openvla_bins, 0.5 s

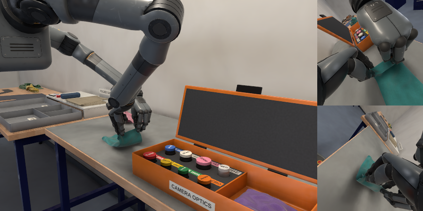R -155 107 1027, 14 94 31, -62 -16 77, 0, tips 16 39 125, 24 50 125, 6 48 125, -14 43 57. L -85 97 1078, -6 99 16, -61 -16 78, 0, tips 17 -36 124, 24 -53 125, 6 -49 125, -14 -43 56. Camera 397, 0 -98 -21

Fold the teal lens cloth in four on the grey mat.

109 124 152 128 129 128 0 128 128 128 128 128 128 128 128 128 128 128 128 110 125 152 128 128 128 0 128 128 128 128 128 128 128 128 128 128 128 128
